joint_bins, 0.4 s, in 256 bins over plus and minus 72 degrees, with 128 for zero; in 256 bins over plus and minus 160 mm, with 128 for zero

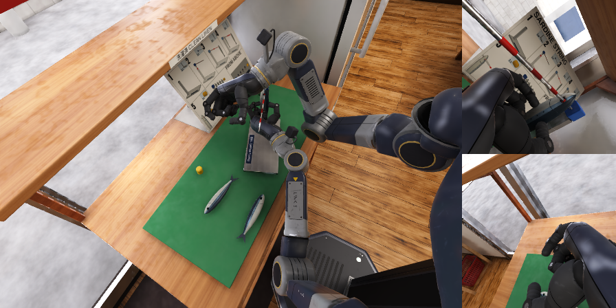R joints 22 60 -20 100 69 -93 65, 503 -51 296, -13 88 -46, 99 8 -13, 25, tips 16 19 107, 16 75 108, 7 43 74, -10 40 66, -21 39 59. L joints -36 34 -29 77 -59 -35 162, 500 -285 169, 35 -93 11, -93 -36 -1, 13, tips 17 -28 106, 17 -66 109, 6 -45 63, -10 -43 56, -22 -42 51. Torso joints 465. Base. Camera 262 223 695, 36 -43 -83, -85 -51 -10

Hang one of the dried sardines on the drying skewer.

128 128 128 128 128 128 128 68 128 128 128 128 128 128 128 128 128 128 128 128 128 128 128 128 128 128 128 128 128 128 51 127 134 129 126 121 128 128 128 128 128 128 128 128 128 128 128 128 128 128
